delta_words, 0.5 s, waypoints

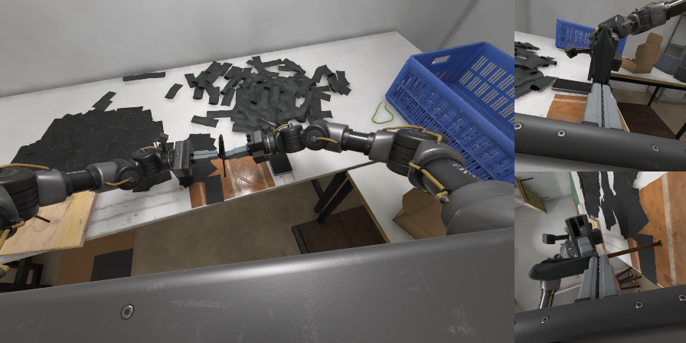R -90 553 393, -96 25 -12, 25 97 3, 2. L -138 544 387, 99 -1 12, 12 0 -99, 1. Base. Camera 665, 0 86 51, 100 0 0

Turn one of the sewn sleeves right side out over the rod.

R down 4 tipright 1 open 15 L left 2 down 4 tipnear 1 tipleft 1 open 11 B500500500
